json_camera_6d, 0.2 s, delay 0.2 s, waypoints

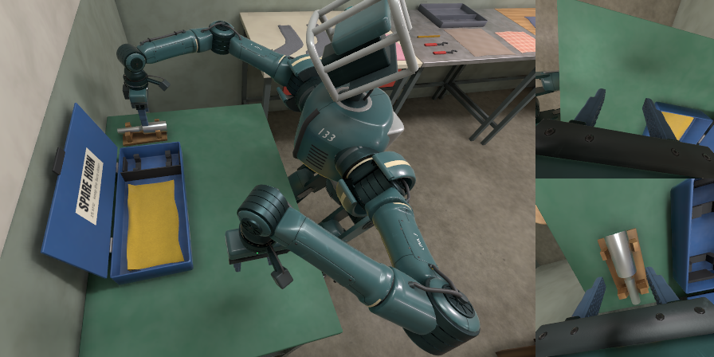R -423 -217 966, -15 61 78, 23 78 -58, 64. L -28 174 587, -10 61 79, -97 13 -22, 60. Base. Camera 1573, 9 -60 -80
{"right": {"position": [-0.423, -0.217, 0.966], "rotation": [0.961, -0.091, 0.260, 0.230, 0.785, -0.575], "gripper": 0.064}, "left": {"position": [-0.028, 0.174, 0.587], "rotation": [0.239, 0.784, -0.573, -0.966, 0.131, -0.224], "gripper": 0.060}, "base": [0.000, 0.000, 0.000]}

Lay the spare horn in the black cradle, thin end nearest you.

{"right": {"position": [-0.424, -0.220, 0.969], "rotation": [0.953, -0.117, 0.280, 0.261, 0.785, -0.561], "gripper": 0.064}, "left": {"position": [-0.023, 0.174, 0.585], "rotation": [0.240, 0.783, -0.574, -0.967, 0.137, -0.217], "gripper": 0.060}, "base": [0.000, 0.000, 0.000]}
